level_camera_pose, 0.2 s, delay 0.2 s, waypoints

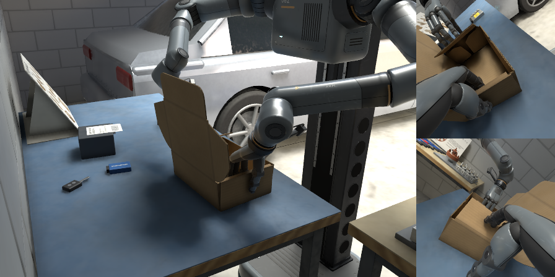R -49 403 1030, 14 96 -24, 46 -28 -84, 96, tips 16 -13 122, 29 102 125, 6 105 125, -18 107 121. L 102 464 809, 6 99 -9, 62 -10 -78, 6, tips 16 -41 123, 25 -61 124, 6 -65 123, -14 -66 119. Base. Camera 1306, 0 38 93, 100 1 0
R488601507514596476546472416096t500500500i500500500m500500500r500500500 L525616452506599491562490422006t500500500i500500500m500500500r500500500 B500500500

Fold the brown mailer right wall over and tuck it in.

R490603504515596475547471417096i500504498m500503499 L526617452506600493562491422000t504482493i499513495m500501499r500502499 B500500501
